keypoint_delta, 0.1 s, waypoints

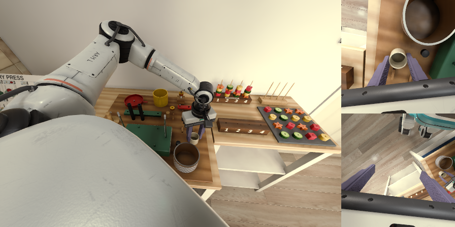R 312 97 -45, 0 100 0, -69 0 72, 128. L 113 505 345, 0 100 0, -97 0 -26, 47. Base. Head 46 45. Camera 549, 0 71 71, 100 0 0

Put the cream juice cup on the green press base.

R500500500 L494453490504501510496501488 B500500501 E499495
